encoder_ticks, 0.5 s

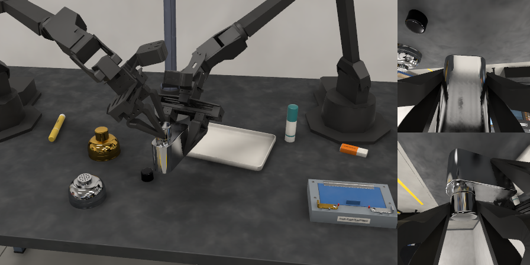R joints 50 24 75 29 51 -50, 377 21 173, 4 64 -77, -100 5 -2, 31. L joints 70 17 105 -60 40 89, 332 41 98, 68 -27 -68, 38 92 2, 39. Camera 1107 123 602, -86 -4 -52, -4 100 -2
2612,2325,2897,2380,2630,1474,31,2849,2241,3246,1371,2498,3066,39

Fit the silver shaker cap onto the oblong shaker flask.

2610,2325,2910,2388,2614,1463,26,2848,2241,3246,1370,2497,3072,35
